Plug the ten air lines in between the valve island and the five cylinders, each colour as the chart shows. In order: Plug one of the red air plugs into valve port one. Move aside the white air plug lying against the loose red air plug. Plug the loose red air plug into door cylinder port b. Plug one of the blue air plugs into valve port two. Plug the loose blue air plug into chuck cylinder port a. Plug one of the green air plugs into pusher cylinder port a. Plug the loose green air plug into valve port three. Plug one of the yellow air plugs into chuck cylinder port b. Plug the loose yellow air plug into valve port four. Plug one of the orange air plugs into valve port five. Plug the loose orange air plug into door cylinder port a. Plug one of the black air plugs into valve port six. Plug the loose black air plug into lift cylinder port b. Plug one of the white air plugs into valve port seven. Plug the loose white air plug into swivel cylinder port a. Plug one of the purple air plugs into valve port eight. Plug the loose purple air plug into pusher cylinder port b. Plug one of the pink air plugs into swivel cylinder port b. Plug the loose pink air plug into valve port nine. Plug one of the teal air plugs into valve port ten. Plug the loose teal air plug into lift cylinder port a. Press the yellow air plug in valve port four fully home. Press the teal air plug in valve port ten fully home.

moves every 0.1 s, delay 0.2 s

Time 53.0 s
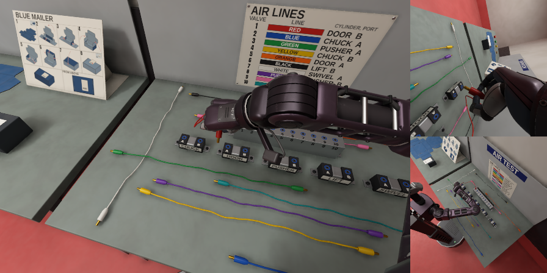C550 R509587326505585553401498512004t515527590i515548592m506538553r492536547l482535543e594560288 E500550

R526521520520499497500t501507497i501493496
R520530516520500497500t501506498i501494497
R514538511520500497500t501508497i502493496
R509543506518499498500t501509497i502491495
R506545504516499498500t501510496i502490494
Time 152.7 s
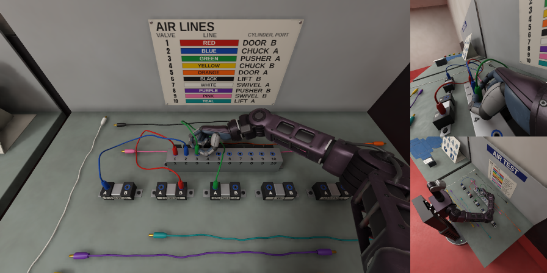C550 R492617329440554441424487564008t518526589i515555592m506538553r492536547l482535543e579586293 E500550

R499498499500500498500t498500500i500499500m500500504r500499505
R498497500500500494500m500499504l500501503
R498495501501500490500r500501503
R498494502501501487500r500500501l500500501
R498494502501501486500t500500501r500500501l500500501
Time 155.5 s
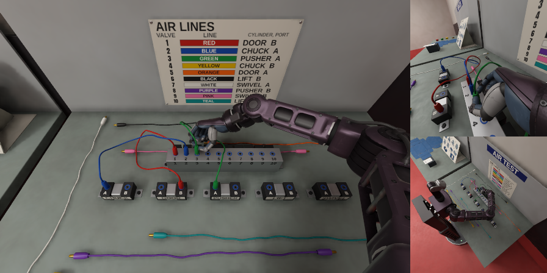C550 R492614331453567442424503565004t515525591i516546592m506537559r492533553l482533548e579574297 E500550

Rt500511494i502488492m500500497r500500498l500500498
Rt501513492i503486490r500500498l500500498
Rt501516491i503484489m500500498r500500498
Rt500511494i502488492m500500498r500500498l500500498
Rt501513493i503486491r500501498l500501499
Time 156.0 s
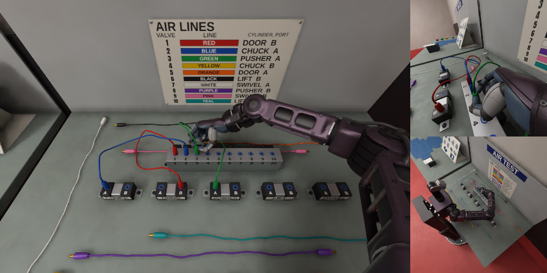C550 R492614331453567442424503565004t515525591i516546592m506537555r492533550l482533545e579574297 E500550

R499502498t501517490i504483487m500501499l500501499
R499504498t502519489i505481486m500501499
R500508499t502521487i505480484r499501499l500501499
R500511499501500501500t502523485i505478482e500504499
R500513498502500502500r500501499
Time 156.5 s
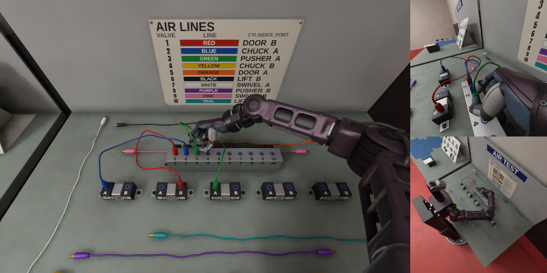C550 R492614331453567442424503565004t515525591i515546592m506538553r492534548l482534543e579575297 E500550

R499513498502500502500r500501500
R499511497502500502500i505479484
hold
hold
hold
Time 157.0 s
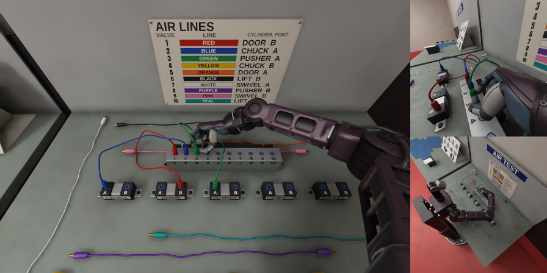C550 R493617331450567445424498565003t517526591i516546591m506538553r492535547l482535543e579577296 E500550

hold
R497502496499499498500
R497499496498499497500
R497498496
R497499495499500499500
R497499495
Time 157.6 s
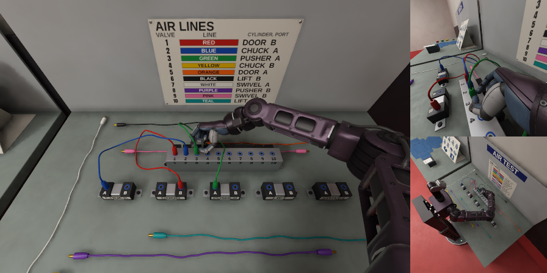C550 R493617331452567443424500565003t516526591i516546592m506538553r492535547l482535543e579575296 E500550

hold
hold
Rt501513493i503488492
Rt501500500i500499500
Rt500498500i500502500
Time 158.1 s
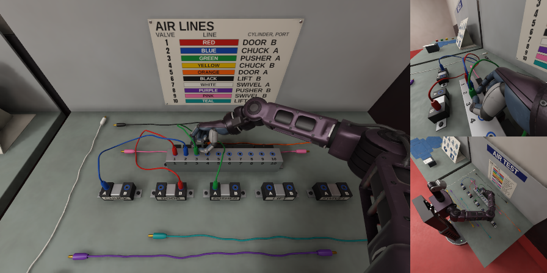C550 R493616331452567443424501565003t515526591i515546592m506538553r492535547l482535543e579575296 E500550

Rt500495500i499504500
Rt500490499i499512499m500499502r500500501l500500501
Rt499491500i498513498m500500505r500499504l501498502
Rt499499499i499508499m499500506r500499503l500498504
Rt499503500i500502500m499500505r500499505l500499503
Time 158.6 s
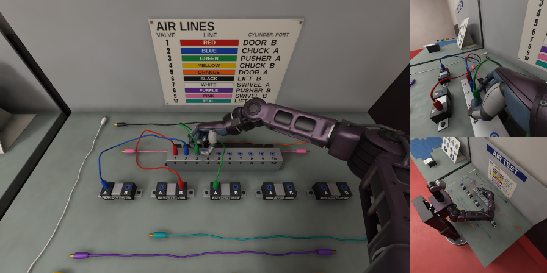C550 R492616330452567443424501565014t515519591i515554592m506537554r492535548l482535543e579575297 E500550

R499498500t500504500i500499501m500500504
R499496500501500498500t500502500m500499503r500500504l500501503
R499494500501500496500i500499500r500500502
R498494500501500496500m500500501l500500501
Rm500500501r500500501l500500501
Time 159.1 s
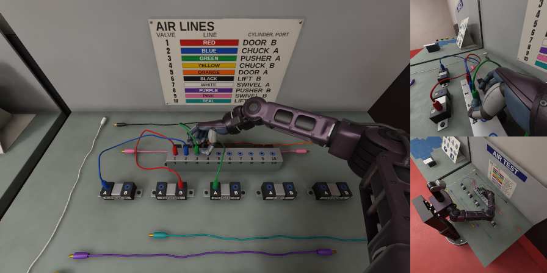C550 R493615331454568443424502565014t514521591i514558592m505536561r492534555l482534549e579574297 E500550

hold
R499499499
Rl501499501
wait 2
R499499498
R499499497t500505500i500495500
hold
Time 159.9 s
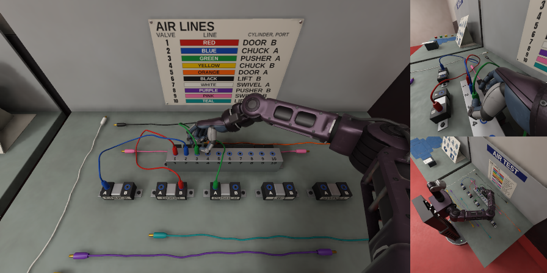C550 R492614331455569444424504565014t514521591i514558592m505536562r492534556l482533550e579572298 E500550

Ri500495500
R499499499i500495500
Rt500501500i501495500
Rt500502500i501495500
Rt500503500i500495500
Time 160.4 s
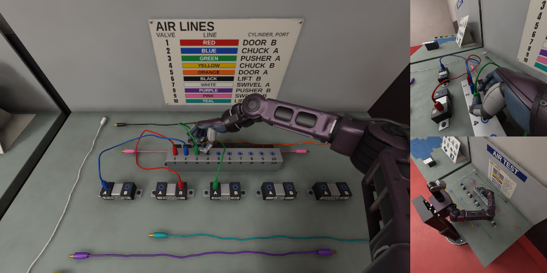C550 R492614330455569444424504565005t514526591i515551592m505536562r492534556l482533550e579572298 E500550

Rt500498500i500495500
Rt501503498i501495497r500500499
Rt502513492i503488491m500500498r500500498l500500498
Rt503522487i504483486m500500497r500500497
Rt503523486i505481484l501500498
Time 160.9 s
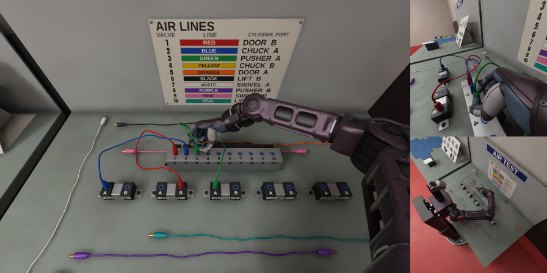C550 R492614330455569444424504565004t514525591i515547592m505536562r492534555l482533550e579572298 E500550

Rt503524485i505479483m500500497r500500498l501500498
R499500500t502520488i504482487m500500497r500500498
R500500500t501516492i503486491r500500498l500500498
Rt501512494i502489493m500500497r500500498l500500498
Rr500500498
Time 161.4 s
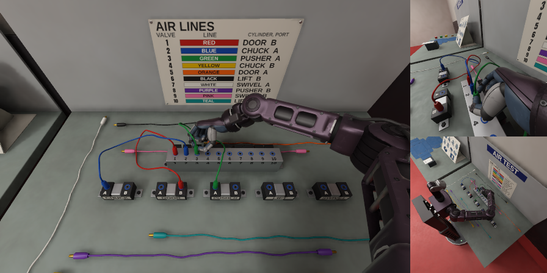C550 R492614331455569444424503565003t515526591i515548593m505536557r492534552l483533547e579572298 E500550

Rm500500498r500500498l500500498
Ri501488492m500500498r500500498l500501498
hold
hold
Rt502515492i503486490m500501499r500501499l500501499
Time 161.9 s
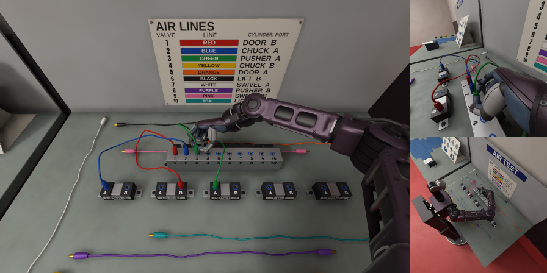C550 R492614331455569444424503565003t514526591i516548593m505536554r492534549l482534544e579572298 E500550

Rt503517491i504484489
Rt503519489i504482487m500501499
R499501499t503522486i505480484r499501499l500501500
R499503499501500500500t503524484i505479482
R499506499
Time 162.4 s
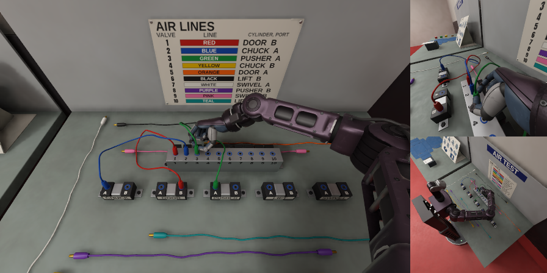C550 R493614331455569444424503565004t515526591i515547592m505538552r492535547l482535543e579572298 E500550

R500510499r500501500
R500512499501500501500
R499512498502500502500
R499512498502499502500
R498512498502499502500
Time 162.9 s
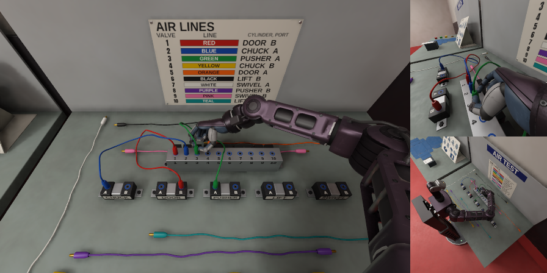C550 R493616331454570445424501565004t517526591i516547592m505538552r491536547l482535543e579574298 E500550

R498510497i505479485
hold
R498507497500500500500
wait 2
R498505497
R497503497499500498500
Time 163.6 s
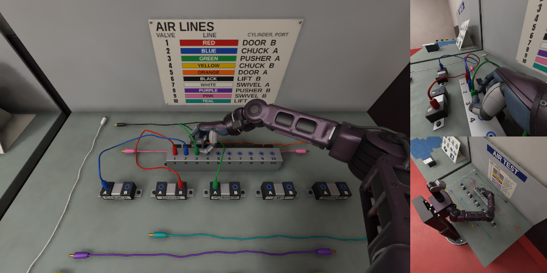C550 R493617331452569447424497565003t517527591i516547591m505538552r492536547l482535543e580576296 E500550

R497500497499500497500
R497498497499499497500
R497498497499499499500
hold
hold
